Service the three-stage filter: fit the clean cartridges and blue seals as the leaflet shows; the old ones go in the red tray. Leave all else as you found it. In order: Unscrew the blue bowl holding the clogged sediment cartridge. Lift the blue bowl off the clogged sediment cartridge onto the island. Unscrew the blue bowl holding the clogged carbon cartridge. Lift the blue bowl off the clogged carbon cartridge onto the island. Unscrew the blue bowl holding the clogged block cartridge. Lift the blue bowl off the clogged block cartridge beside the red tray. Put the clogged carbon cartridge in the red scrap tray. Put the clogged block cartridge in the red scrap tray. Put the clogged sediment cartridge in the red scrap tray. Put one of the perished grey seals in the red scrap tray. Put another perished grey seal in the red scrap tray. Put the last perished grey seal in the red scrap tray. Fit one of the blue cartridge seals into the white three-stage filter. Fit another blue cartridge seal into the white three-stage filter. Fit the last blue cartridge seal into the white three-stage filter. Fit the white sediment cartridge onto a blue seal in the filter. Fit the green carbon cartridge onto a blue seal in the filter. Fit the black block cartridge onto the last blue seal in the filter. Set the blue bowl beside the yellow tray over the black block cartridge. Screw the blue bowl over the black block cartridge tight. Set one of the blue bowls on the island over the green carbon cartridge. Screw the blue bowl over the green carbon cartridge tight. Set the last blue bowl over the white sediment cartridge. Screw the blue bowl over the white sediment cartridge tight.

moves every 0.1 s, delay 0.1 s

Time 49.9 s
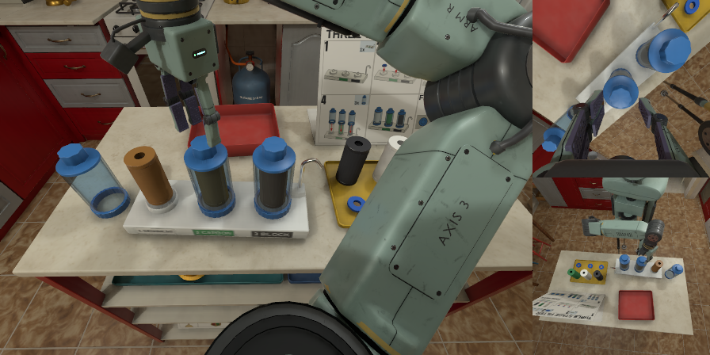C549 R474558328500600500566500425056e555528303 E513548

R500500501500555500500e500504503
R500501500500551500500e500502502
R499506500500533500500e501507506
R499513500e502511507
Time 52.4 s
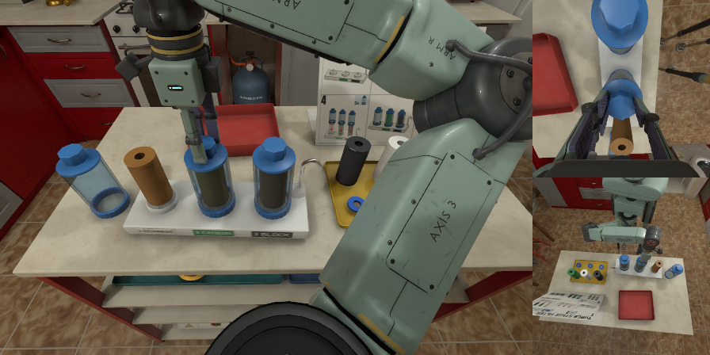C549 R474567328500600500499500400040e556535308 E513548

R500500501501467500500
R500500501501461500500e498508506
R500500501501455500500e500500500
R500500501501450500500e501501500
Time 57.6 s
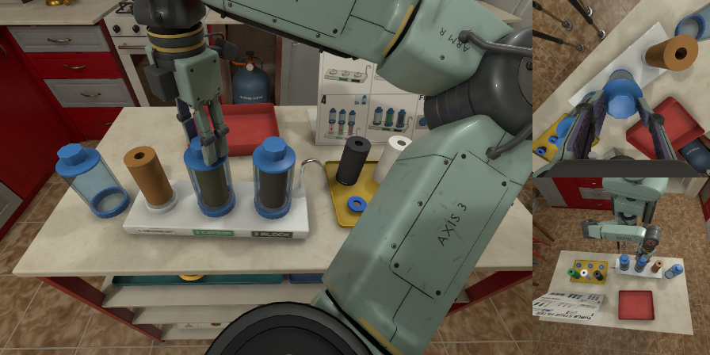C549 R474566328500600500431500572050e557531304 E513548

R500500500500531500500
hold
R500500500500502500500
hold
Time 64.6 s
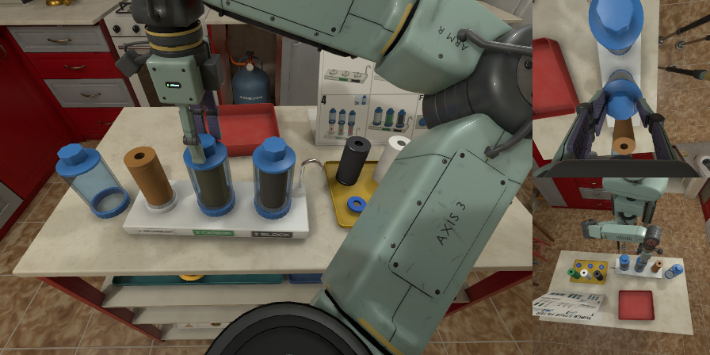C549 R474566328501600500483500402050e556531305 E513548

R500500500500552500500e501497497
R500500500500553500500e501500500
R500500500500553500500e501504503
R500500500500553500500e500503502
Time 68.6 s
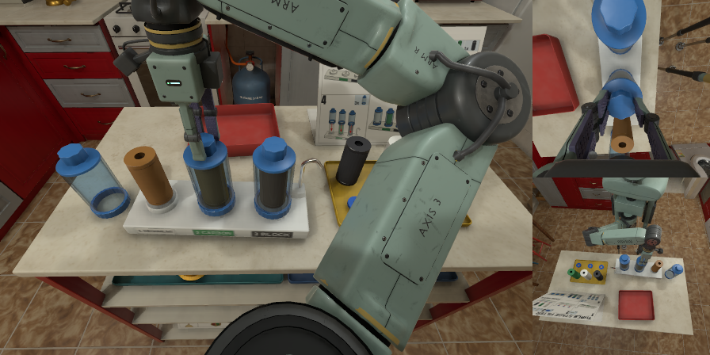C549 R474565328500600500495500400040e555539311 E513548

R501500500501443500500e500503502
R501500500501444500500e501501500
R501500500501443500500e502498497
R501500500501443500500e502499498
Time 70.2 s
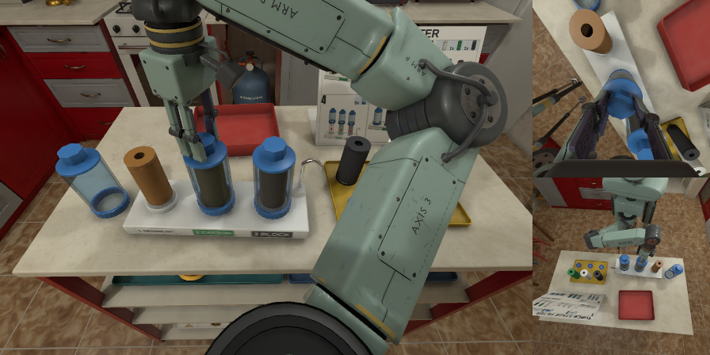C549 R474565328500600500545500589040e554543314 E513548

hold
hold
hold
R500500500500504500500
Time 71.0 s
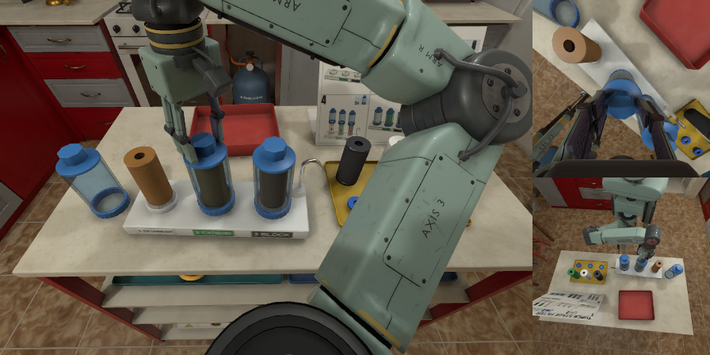C549 R474565328500600501577500563050e555539310 E513548

R500500500500552500500e502484486
R500500500500553500500e500496496
R500500500500553501500e500501500
R500500500500553501500e500503502
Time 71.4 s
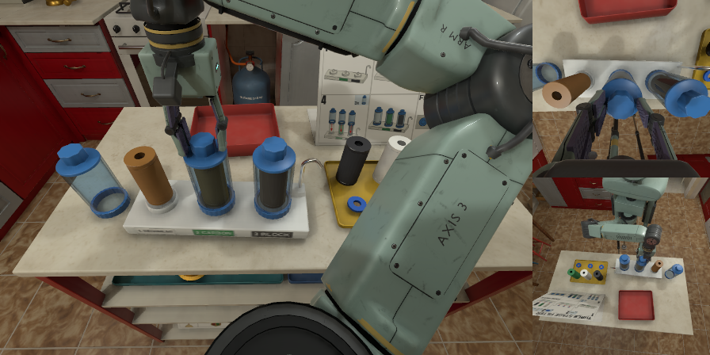C549 R474565328500600500600500490050e557531304 E513548

R500500500500553500500e500500501
R500500500500553500500e500498499
R500500500500554500500e500499499
R501500500500553500500e500500500
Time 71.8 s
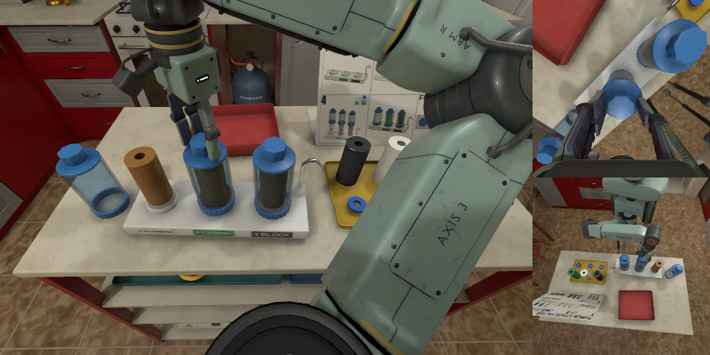C549 R474565328500600501563500422050e557531304 E513548

R500500500500553500500e500503502
R500500500500553500500e500501501
R500500500500553500500e500499499
R500499500500553500500e500499499
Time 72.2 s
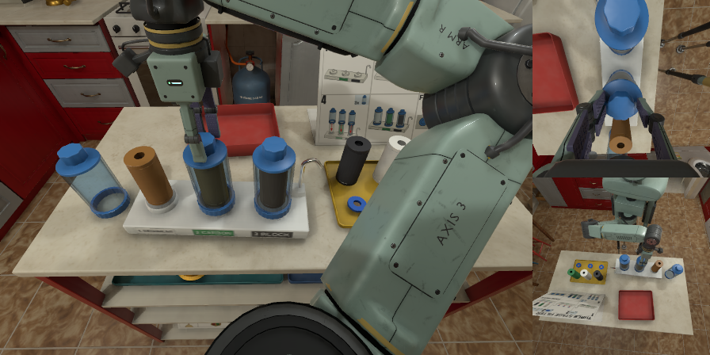C549 R474565328501600500498500400050e556531304 E513548

R500500500500554501500e500503502
R500500500500554501500e501503502
R500500500500553500500e500499499
R500500500500554500500e500497497
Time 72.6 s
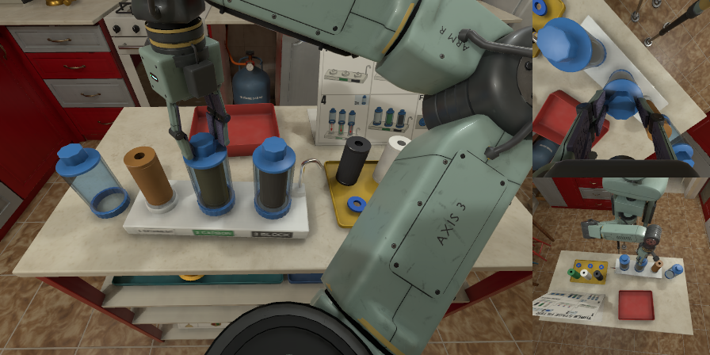C549 R474565328500600500422500437050e557531305 E513548

R500500500500554500500e500499499
R500500500500554500500e500503503
R500500500500553500500e500503503
R500500500500554500500e500499499
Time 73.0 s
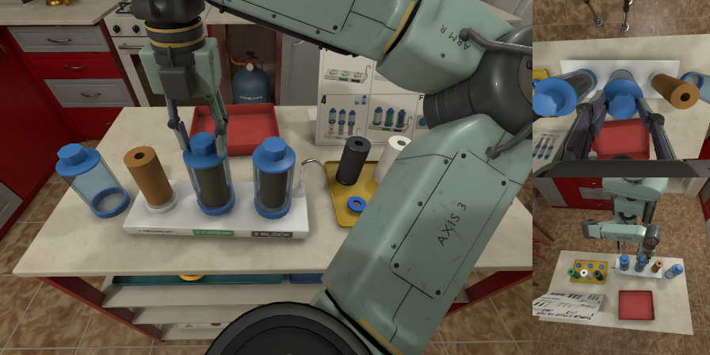C549 R474565328500600500401500512050e557531304 E513548

R500500500500553500500e501496496
R500500500500553500500e501498498
R500500500500553500500e501500500
R500500500500549501500e501496496
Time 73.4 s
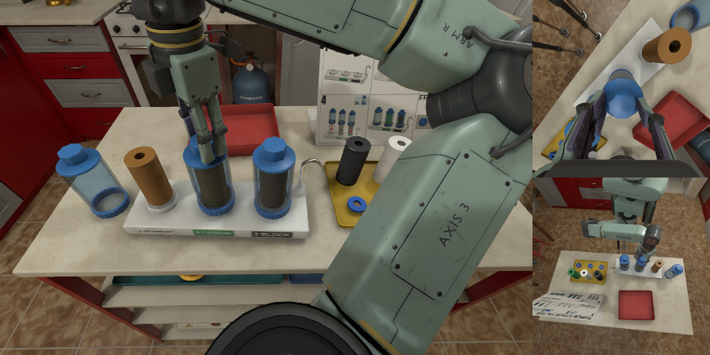C549 R474565328500600500439500579050e557530304 E513548

R500500500500532501500
R500500500500512500500
hold
hold
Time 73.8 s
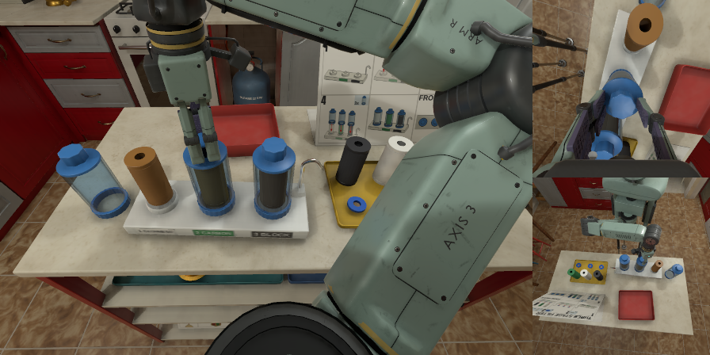C549 R474565328500600500473500596050e557529302 E513548

R500500500500500500480
hold
hold
hold
hold
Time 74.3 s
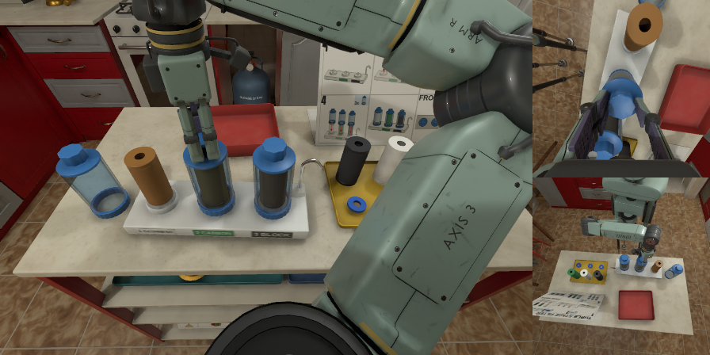C549 R474565328500600500473500596041e557529302 E513548

hold
hold
hold
R500500499499497500500
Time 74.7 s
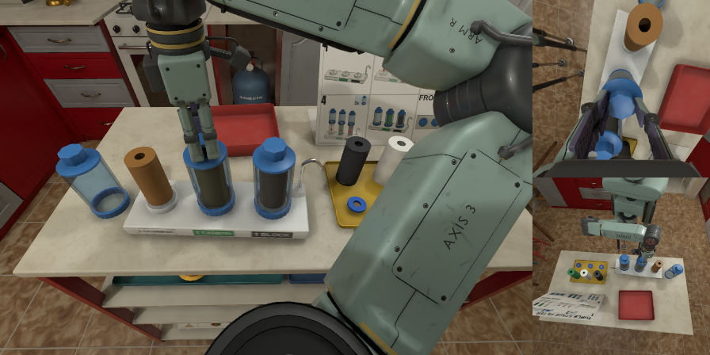C549 R474565328500600500473500596040e557529302 E513548

R500500499499486500500
R500500499500472500500e498518516
R500500499500460500500
R500500499499452500500
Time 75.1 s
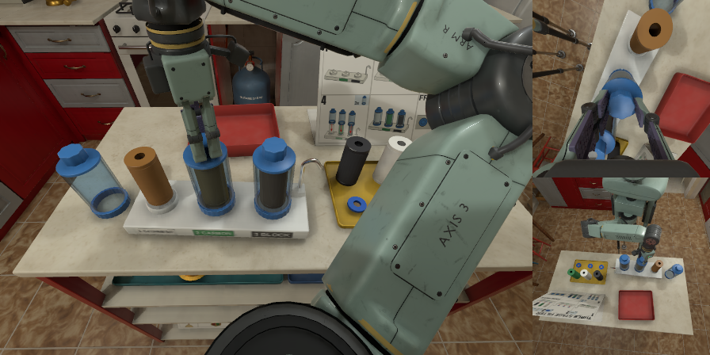C549 R474565328500600500454500589040e557532305 E513548

R500500499499448500500e496518515
R500500499499447500500e498507506
R500500499500447500500e499503502
R501500499500448500500e499503502
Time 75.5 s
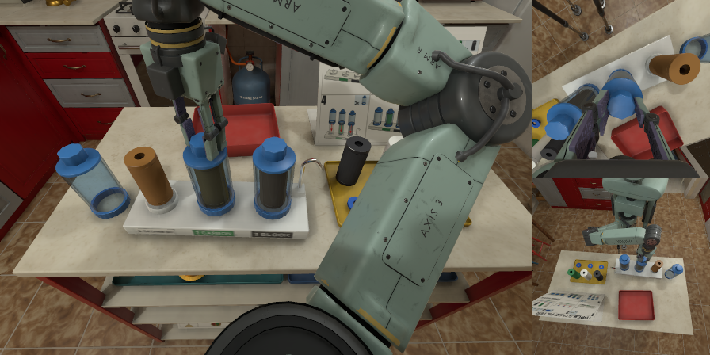C549 R474565328500600500406500534040e555539311 E513548

R501500499500446500500e499500500
R501500499500447499500e500498499
R501500499500447499500e499500501
R501500499500447499500e499501502
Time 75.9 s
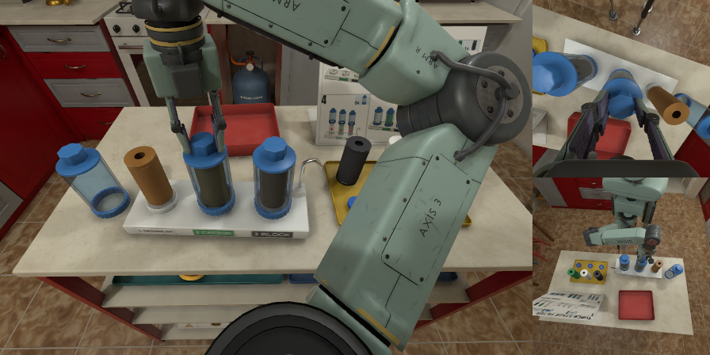C549 R474565328500600500408500460040e555539311 E513548

R501500499500447499500e500498499
R502500499500448499500e501498498
R502500499500447500500e500501500
R502500499501448500500e500502501
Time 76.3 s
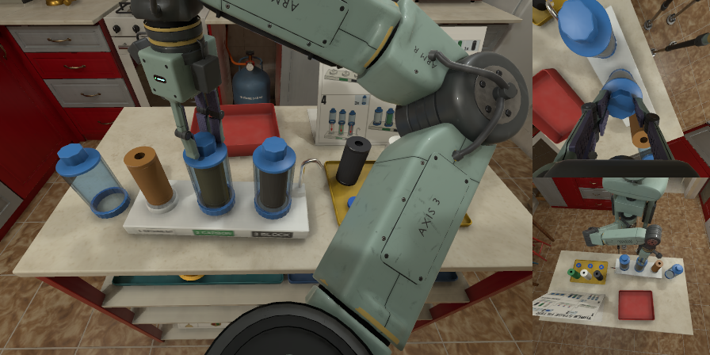C549 R474565328500600500463500407040e555539312 E513548

R502500500501447500500e501499499
R502500500501447500500e501498498
R502500500501447500500e499500500
R502500500501447500500e500502501
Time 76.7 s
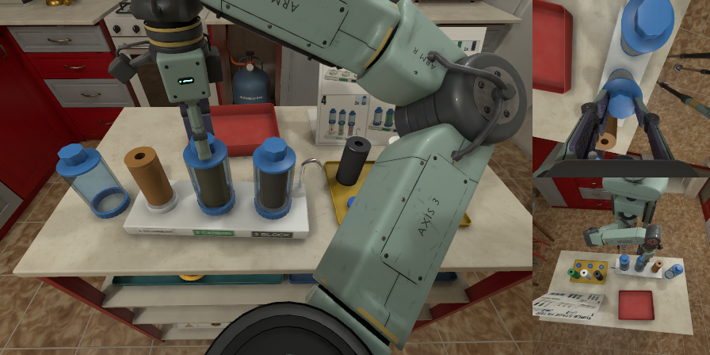C549 R474565328500600499539499408040e555540312 E513548

R502500500501447500500e501500499
R501500500501447500500e502499498
R501500501501448500500e501500499
R501500501501448500500e501502500
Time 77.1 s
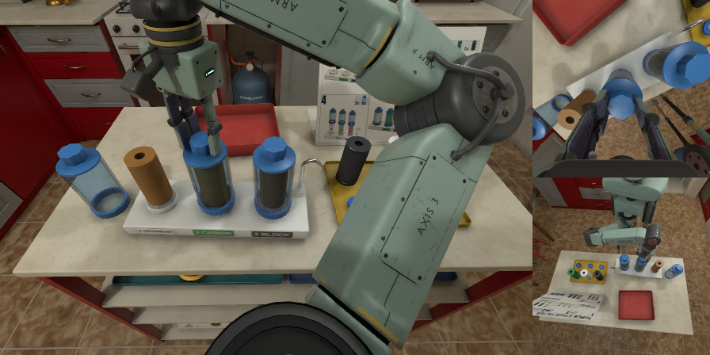C549 R474564328500600500592499461040e555540312 E513548

R501500501501447501500e502501499
R501500501501449501500e503500498
R501500501501456501500e502501499
R500499501500463501500e501502500
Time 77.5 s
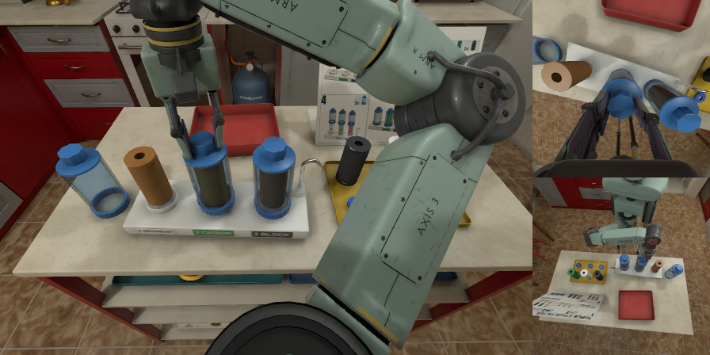C549 R474564328501600500593499536040e555540312 E513548

R500498501500471501500e501498498
R500497500500479501500
R500498500500488501500
hold
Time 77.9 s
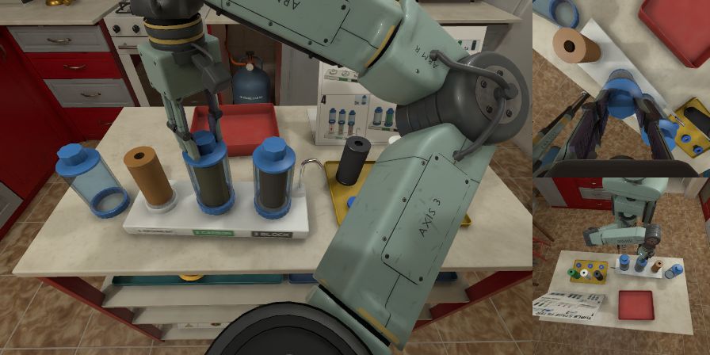C549 R474564328500600500571500571040e555540312 E513548

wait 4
R500499500
hold
hold
hold
R500488499
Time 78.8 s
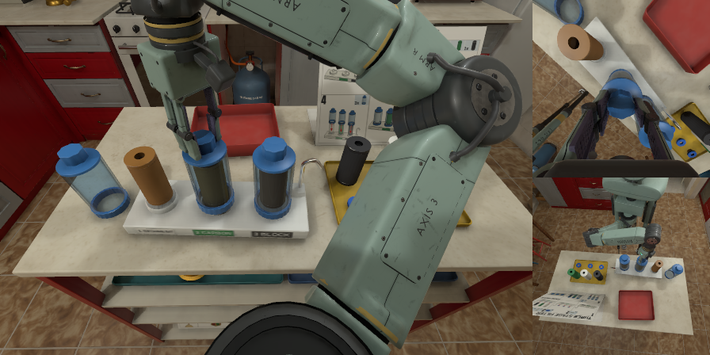C549 R474564328500600500566500575040e555541312 E513548

R499476499
R499467500e491480495
R501463500e493476490
R506461498502500504500e502480484
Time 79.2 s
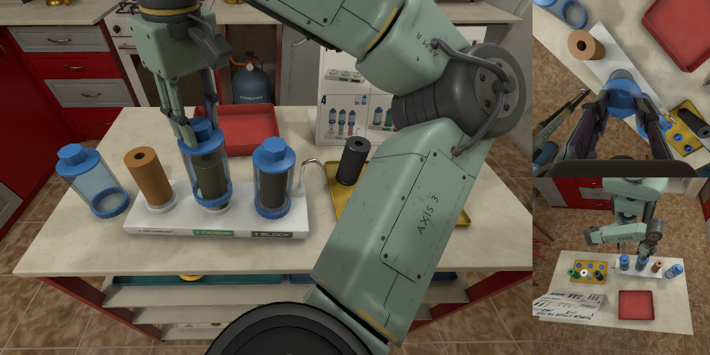C549 R474557328499600500566500575040e552536311 E513548

R512461495503500509500e512489482
R518462494504500512500e519498482
R519464494504501512500e519502485
R514470498503502510500e513502489
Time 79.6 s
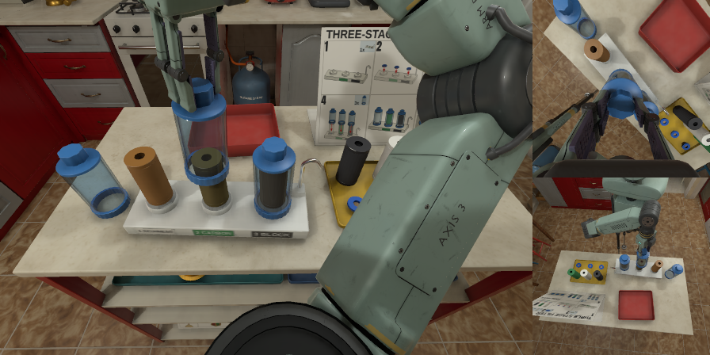C549 R478538326488599504566505575040e556531304 E513548

R506476504502504508500e505498493
R493485516500509505500
R481492528499514502500
R472504535498517499500
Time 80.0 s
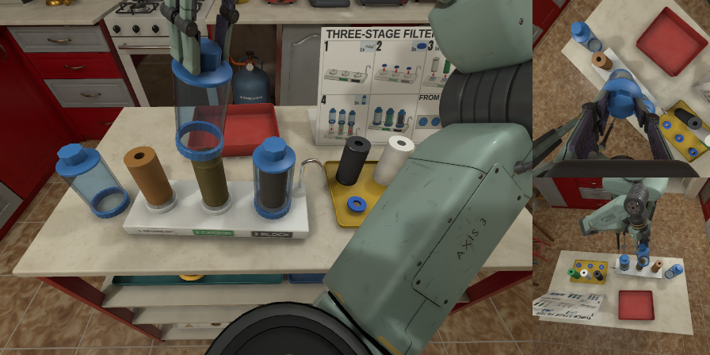C549 R481528329476597508570511570040e558529302 E513548

R468513537497518498500
R465519536496517496500
R463522535496516494500e459495523
R461525533496515492500e453502528
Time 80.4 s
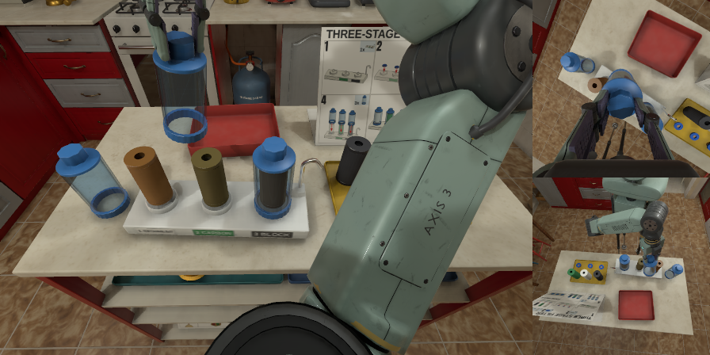C549 R468532344482598507586512550040e545524307 E513548

R460528532495514492500e449505527
R461530530495513492500
R461530527496513493500
R460534522498515495500
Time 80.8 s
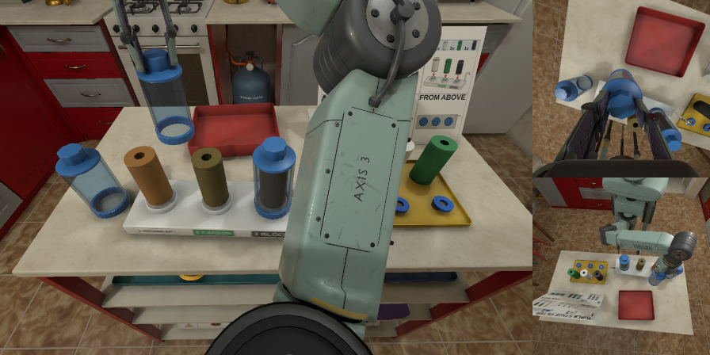C549 R453542355494600503594505533040e524525317 E513548

R461538517500516498500
R464539509501515500500
R468538501500513501500
R478530497500508501500
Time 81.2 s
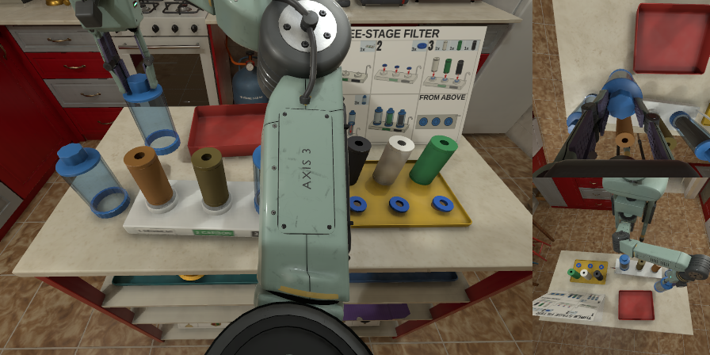C549 R435559364500600500600500508040e508530323 E513548

R488523496500505500500
R496512498
hold
hold
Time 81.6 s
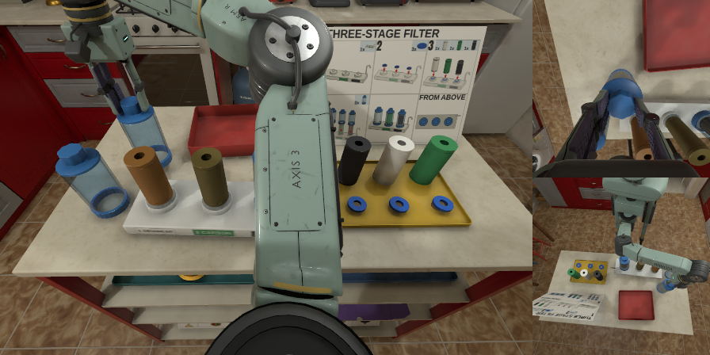C549 R429569363500600500600500500040e506533325 E513548

hold
R500505499
R500511498
R500512499
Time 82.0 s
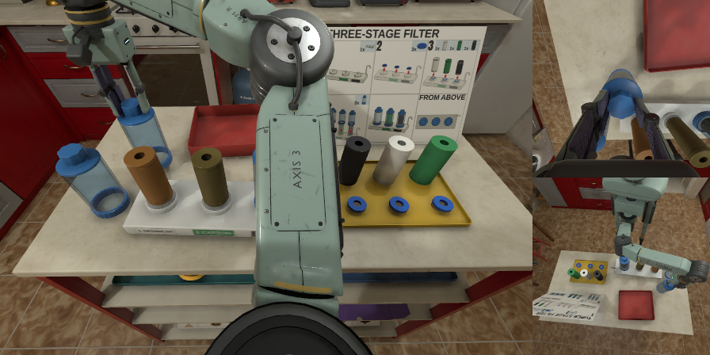C549 R429570363500600500600500500040e507534326 E513548

R500509500
R500508500
R500508499
hold
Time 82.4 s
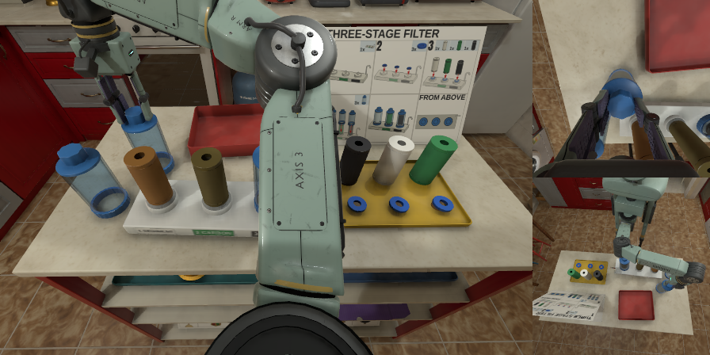C549 R429575363500600500600500500040e508536326 E513548

hold
hold
R500500500500500500516
hold
hold
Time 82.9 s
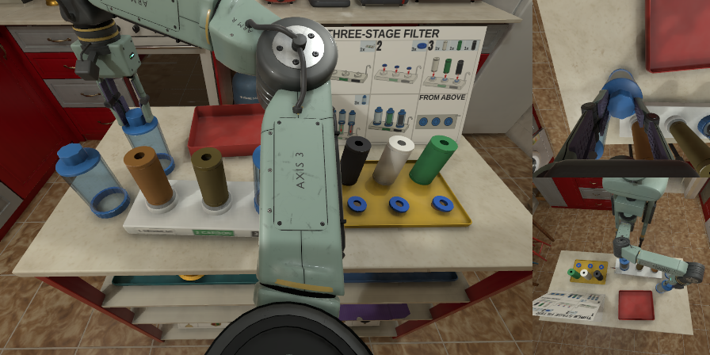C549 R429575363500600500600500500041e509536327 E513548

hold
hold
hold
R500494500
R500484500
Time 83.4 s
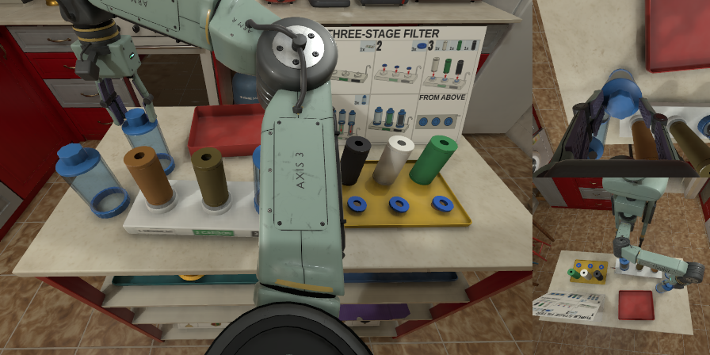C549 R429575363500600500600500500056e509536327 E513548

R504476497500502500500
R512475493500506500500
R524478488500511500500e521490493
R535482483500515500500e534495493
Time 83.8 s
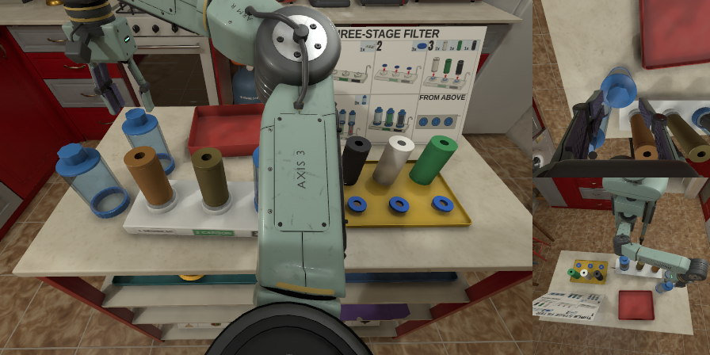C549 R430568362500600500600500498056e509532325 E513548

R542486481500518500500e543494489
R545490479500520500500e545494486
R544492478499520500500e543503489
R544493479499520500500e541505487
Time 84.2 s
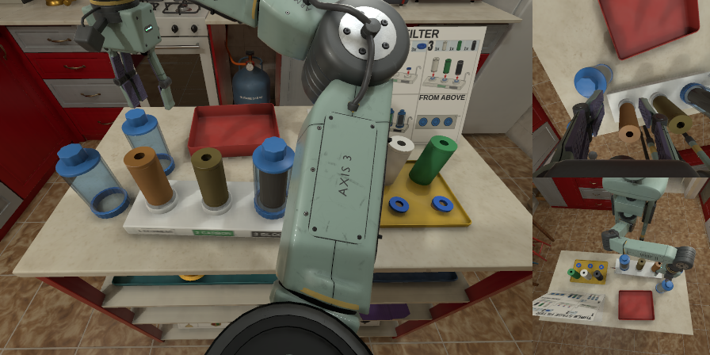C549 R447561354500600501596501471056e526530320 E513548

R544493480499519500500
R545493478499519499500
R544492478499520499500
R544493479499520500500
